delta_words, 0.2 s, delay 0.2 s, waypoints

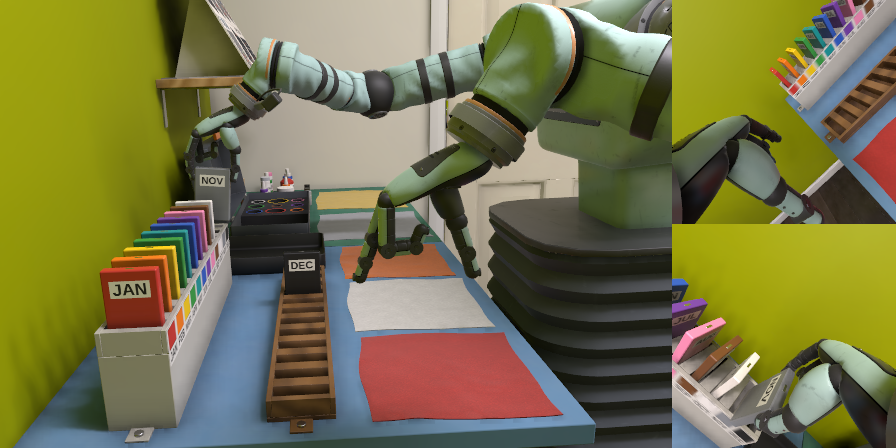R -204 139 886, -10 100 0, -99 -10 -4, 34, tips 12 6 104, 13 69 105, 5 37 53. L 65 163 463, 0 100 0, 100 0 5, 61, tips 13 11 103, 13 -89 104, 5 -37 62. Base. Camera 345, -1 25 97, 100 3 0

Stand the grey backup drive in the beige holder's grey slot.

R left 14 down 1 near 2 tipaway 0 close 15t501522497i502479496m500500500 L right 1 up 1 away 1 tipaway 1t500500500i500500500m500500500 B501500500
